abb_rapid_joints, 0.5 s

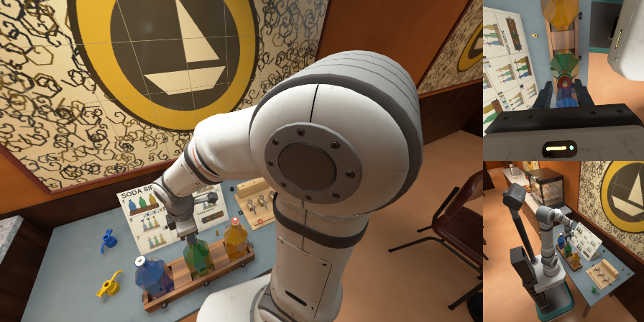R joints -38 2 136 0 42 119, 318 202 1037, 0 0 -100, -99 -16 -1, 41. Torso joints 538. Base. Camera 4 126 1578, 73 -21 -65, -28 -96 0
MoveAbsJ [-38.1,1.6,135.7,-0.2,42.5,118.9], vmax, fine, tool0;
g_MoveTo 40.8;
Set_torso [537.7];
Set_base [0.0,0.0,0.0];

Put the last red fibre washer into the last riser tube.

MoveAbsJ [-22.7,3.1,129.2,-0.1,47.4,103.5], vmax, fine, tool0;
Set_base [0.2,0.0,0.0];
